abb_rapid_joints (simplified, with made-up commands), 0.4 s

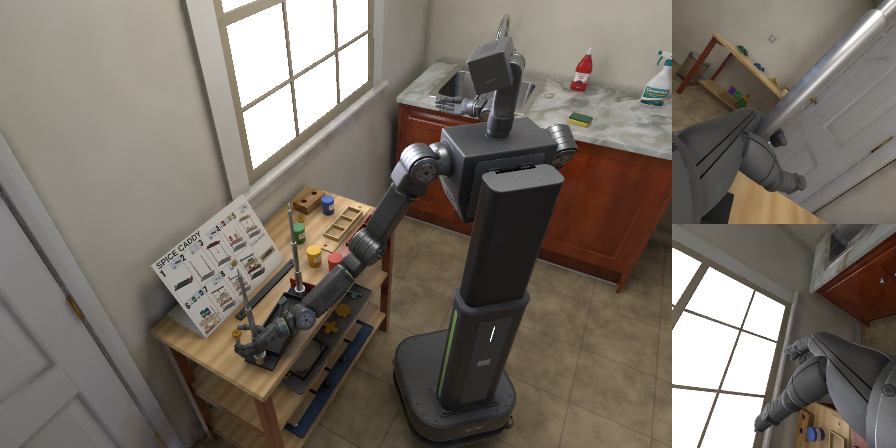R joints 32 22 -28 137 25 -69 134, 485 -9 493, 34 93 9, 87 -28 -41, 81, tips 13 -10 103, 18 89 104, 3 90 105, -11 90 102, -24 88 86. L joints -2 27 128 45 134 -21 -63, -114 803 125, 32 95 -5, 95 -32 0, 40, tips 12 -5 105, 18 -53 91, 4 -63 97, -10 -60 94, -19 -48 83. Torso joints 833. Base. Camera -955 631 1217, 75 -12 -64, -20 -98 -4
T_ROB_R: MoveAbsJ [32.3,21.7,-27.6,136.9,24.9,-68.9,133.6], v10, fine, tool0;
T_ROB_R: g_MoveTo 80.6;
T_ROB_R: Set_thumb [12.5,-10.4,103.3];
T_ROB_R: Set_index [17.8,89.0,104.3];
T_ROB_R: Set_middle [3.3,89.6,105.3];
T_ROB_R: Set_ring [-10.6,89.9,102.2];
T_ROB_R: Set_little [-23.6,87.9,85.8];
T_ROB_L: MoveAbsJ [-2.3,27.2,128.0,45.4,133.7,-20.9,-62.8], v10, fine, tool0;
T_ROB_L: g_MoveTo 40.1;
T_ROB_L: Set_thumb [12.1,-5.3,104.7];
T_ROB_L: Set_index [17.8,-52.7,91.1];
T_ROB_L: Set_middle [3.5,-63.4,97.2];
T_ROB_L: Set_ring [-10.1,-60.2,94.0];
T_ROB_L: Set_little [-19.2,-48.2,83.5];
Set_torso [832.7];
Set_base [0.0,0.0,0.0];

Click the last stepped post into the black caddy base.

T_ROB_R: MoveAbsJ [32.2,21.7,-27.6,136.8,24.9,-68.8,133.6], v10, fine, tool0;
T_ROB_L: MoveAbsJ [-2.3,24.8,125.7,48.4,136.2,-19.3,-62.6], v30, fine, tool0;
T_ROB_L: g_MoveTo 48.8;
T_ROB_L: Set_thumb [12.2,-5.1,104.6];
T_ROB_L: Set_index [17.8,-60.0,98.7];
T_ROB_L: Set_middle [3.4,-74.5,104.1];
T_ROB_L: Set_ring [-10.2,-71.7,100.1];
T_ROB_L: Set_little [-19.4,-55.6,89.1];
Set_base [0.0,-0.1,0.0];
